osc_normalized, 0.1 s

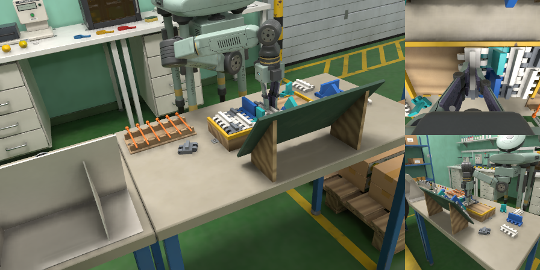R 651 -49 938, 0 -1 -100, -1 -100 1, 11. Base. Camera 1553 -635 1462, -81 29 -51, 39 91 -10

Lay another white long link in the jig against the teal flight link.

[0.001, 0.002, -0.012, 0.000, 0.000, 0.000, 0.99, 0.000, 0.000, 0.000]
